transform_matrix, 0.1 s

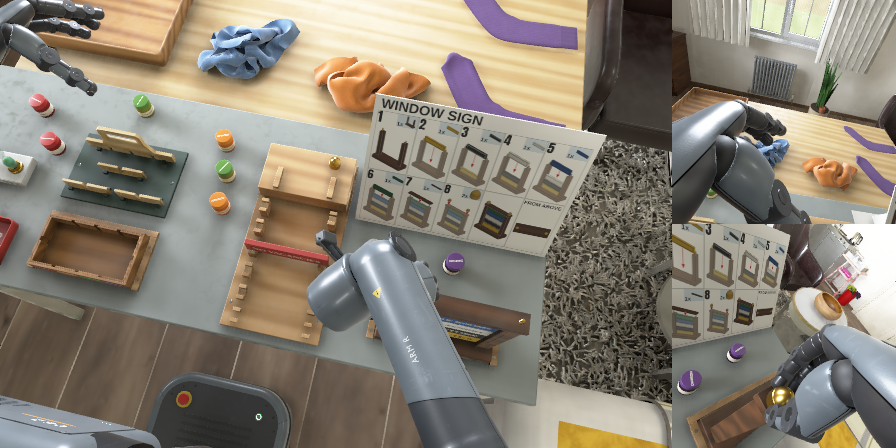R 400 -406 1079, 0 0 -100, 51 -86 0, 17, tips 17 29 124, 25 63 125, 6 63 124, -14 43 56. L 575 80 1317, 24 -70 -67, -94 -35 3, 96, tips 17 13 122, 29 -106 123, 6 -107 125, -18 -107 121. Base. Camera 197 -344 1858, 35 8 -93, 21 -98 0
right matrix: 0.862 0.506 0.002 0.400 0.506 -0.862 0.002 -0.406 0.003 -0.001 -1.000 1.079; gripper: 0.017; thumb: 0.017 0.029 0.124; index: 0.025 0.063 0.125; middle: 0.006 0.063 0.124; ring: -0.014 0.043 0.056
left matrix: 0.253 -0.937 0.240 0.575 -0.621 -0.348 -0.703 0.080 0.742 0.028 -0.670 1.317; gripper: 0.096; thumb: 0.017 0.013 0.122; index: 0.029 -0.106 0.123; middle: 0.006 -0.107 0.125; ring: -0.018 -0.107 0.121
base: 0.000 0.000 0.000

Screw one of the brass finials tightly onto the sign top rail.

right matrix: 0.996 0.091 0.000 0.401 0.091 -0.996 0.001 -0.407 0.000 -0.001 -1.000 1.077; gripper: 0.003; thumb: 0.020 0.045 0.119; index: 0.024 0.053 0.122; middle: 0.006 0.057 0.122; ring: -0.013 0.043 0.056
left matrix: 0.253 -0.937 0.240 0.576 -0.621 -0.347 -0.702 0.080 0.742 0.029 -0.670 1.317
